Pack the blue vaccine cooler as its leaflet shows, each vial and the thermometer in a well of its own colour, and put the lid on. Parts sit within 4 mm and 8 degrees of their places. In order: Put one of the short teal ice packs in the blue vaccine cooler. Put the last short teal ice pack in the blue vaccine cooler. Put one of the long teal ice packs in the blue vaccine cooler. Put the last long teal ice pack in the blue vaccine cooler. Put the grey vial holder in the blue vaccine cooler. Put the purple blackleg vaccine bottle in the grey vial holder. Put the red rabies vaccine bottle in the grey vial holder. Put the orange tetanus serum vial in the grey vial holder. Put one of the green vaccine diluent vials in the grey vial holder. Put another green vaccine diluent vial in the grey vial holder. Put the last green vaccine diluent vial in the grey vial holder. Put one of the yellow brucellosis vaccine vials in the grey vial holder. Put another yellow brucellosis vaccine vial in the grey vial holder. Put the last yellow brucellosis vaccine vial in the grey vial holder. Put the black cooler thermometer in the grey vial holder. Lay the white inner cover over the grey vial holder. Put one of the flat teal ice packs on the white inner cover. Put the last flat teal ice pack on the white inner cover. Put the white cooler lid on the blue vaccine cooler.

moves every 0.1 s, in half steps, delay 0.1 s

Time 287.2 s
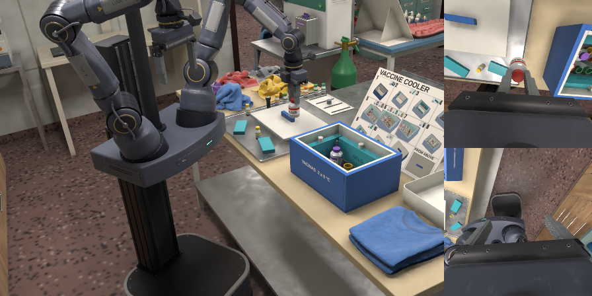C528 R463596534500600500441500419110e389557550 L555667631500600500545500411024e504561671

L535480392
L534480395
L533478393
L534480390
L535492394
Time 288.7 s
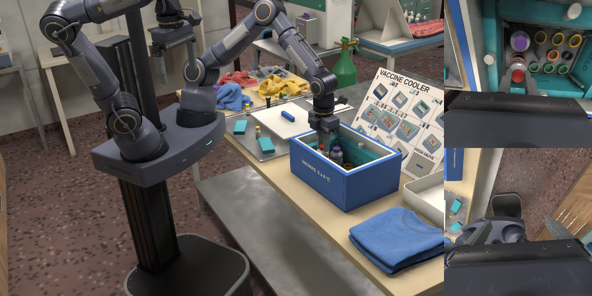C528 R463596534500600500441500419110e389557550 L569692588500600500545500411024e532585638

hold
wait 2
L500504500
L500510500
L501512502
L499510503
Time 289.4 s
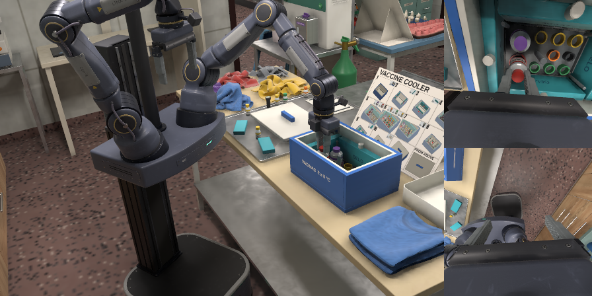C528 R463596534500600500441500419110e389557550 L569694588500600500545500411024e533586637

L499512503
L498516501
L498520501
L498518501
L498510501
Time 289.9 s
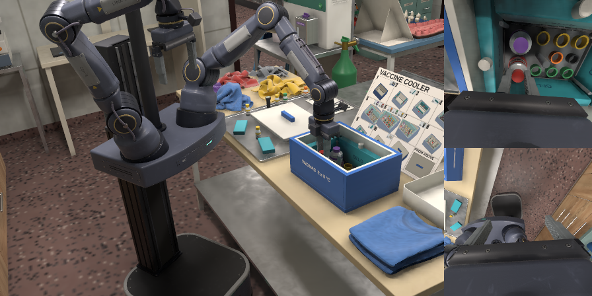C528 R463596534500600500441500419110e389557550 L569698588500600500545500411024e534588636

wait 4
L496500502
hold
hold
hold
L498500501500500500515
L498500501500500500511
hold
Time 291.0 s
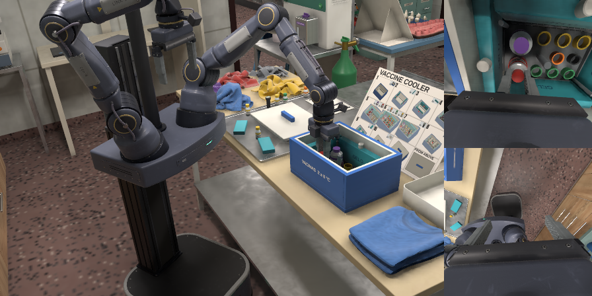C528 R463596534500600500441500419110e389557550 L569699588500600500545500411025e534588635

hold
hold
hold
L498488501
L498470501
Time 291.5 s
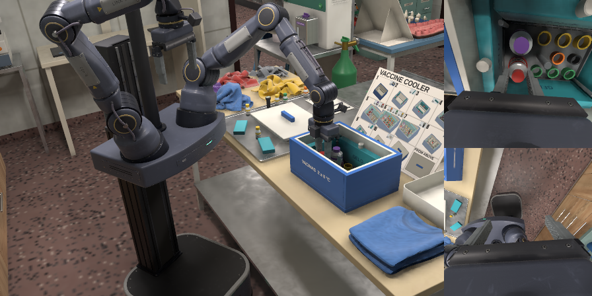C528 R463596534500600500441500419110e389557550 L569698588500600500545500411035e534588636

L498446501
L499424503
L499414513
L501410537
L502428567
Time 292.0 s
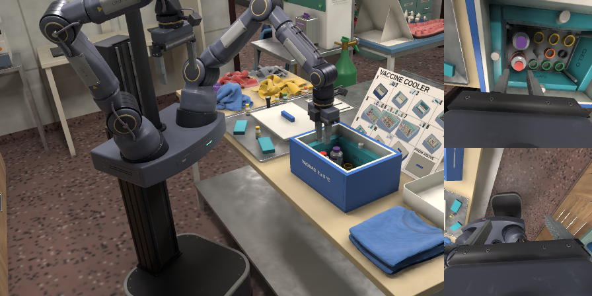C528 R463596534500600500441500419110e389557550 L569678593500600500545499411035e528578642

L505460594
L506490609e486480570
L507504613
L508508615
L505510614
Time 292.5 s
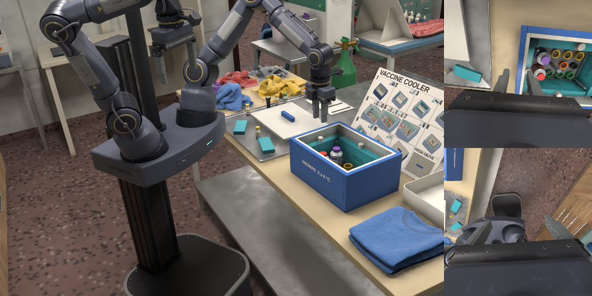C528 R463596534500600500441500419110e389557550 L571676618500600499545499411035e523572659

L506512616
L505510614
L505510614
L506510616
L505510614500500500497
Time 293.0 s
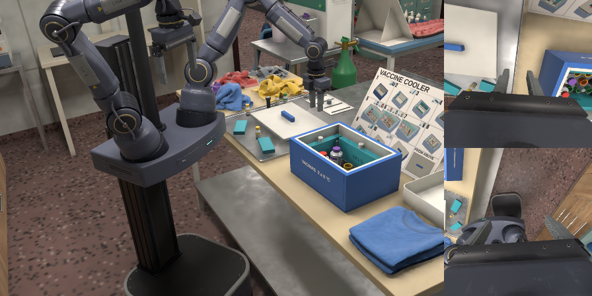C528 R463596534500600500441500419110e389557550 L574680650500600499545499411035e518570672

L506510611500500500497
L507510613
L505510614
L505510614
L506510611
